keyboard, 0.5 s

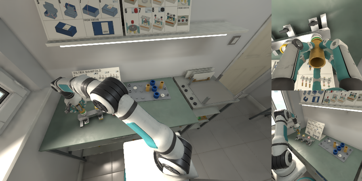R -425 649 390, 0 100 0, -69 0 72, 31, tips 0 -22 147, 22 -7 146, 14 20 147, -14 20 146, -22 -7 147. Base. Camera 816, 0 75 66, 100 0 0

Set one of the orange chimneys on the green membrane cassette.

> z15 thumb 0 -17 3 index 18 -6 5 middle 14 18 6 ring -12 17 6 little -22 -7 5
